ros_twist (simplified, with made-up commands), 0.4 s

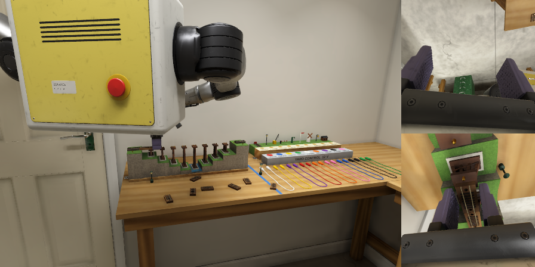R 478 76 141, -1 1 -100, -92 -38 0, 32. L 302 410 602, 0 0 -100, 0 -100 0, 94. Base. Camera -502 -285 444, 96 16 -24, 16 -99 0

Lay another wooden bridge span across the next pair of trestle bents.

right_twist: {linear: {x: -0.021, y: -0.008, z: 0.049}, angular: {x: 0.00, y: 0.00, z: -0.06}}
right_gripper: {position: 0.037}
left_twist: {linear: {x: 0.000, y: 0.000, z: 0.000}, angular: {x: 0.00, y: 0.00, z: 0.00}}
left_gripper: {position: 0.094}
cmd_vel: {linear: {x: 0.000, y: 0.000}, angular: {z: 0.000}}
